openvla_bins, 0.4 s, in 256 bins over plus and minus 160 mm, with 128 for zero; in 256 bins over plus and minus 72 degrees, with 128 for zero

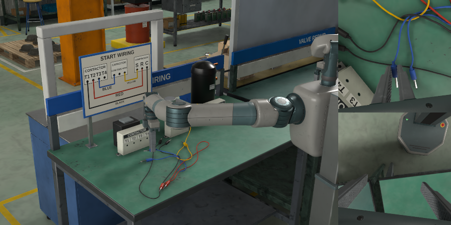R 818 -107 2381, 0 93 38, -91 16 -39, 128. L -82 178 2249, 0 93 38, 26 37 -89, 14. Base. Camera 1066, 0 -92 -38

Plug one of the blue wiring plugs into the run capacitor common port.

128 128 128 128 128 128 255 174 95 161 128 172 147 0 128 128 128
